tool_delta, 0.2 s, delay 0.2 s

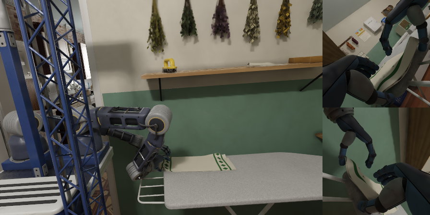R -28 566 912, 47 75 47, 53 -66 53, 58, tips 13 4 104, 18 75 105, 3 75 105, -10 75 102. L -20 567 1002, 58 75 -32, -65 66 37, 58, tips 12 -4 105, 18 -74 105, 4 -75 105, -10 -75 102. Camera 1470, -2 24 97, 100 7 0

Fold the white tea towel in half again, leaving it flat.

R502502486492501499501t500500500i500500500m500499500r500500500 L502497487507500500501t500500500i500500500m500500500r500500500
